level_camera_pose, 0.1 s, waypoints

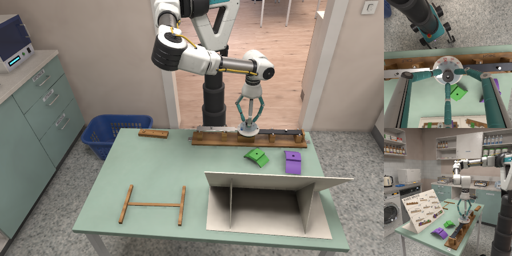R 208 759 934, 0 100 0, 77 0 -64, 38, tips 0 -26 199, 22 13 199, -22 12 200. Base. Camera 877, -4 64 77, 100 7 0
R552690484500600500577500436038t500500500i500500500m500500500 B500500500

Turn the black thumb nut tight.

R552690484500600500599500484038i499499500m501500500
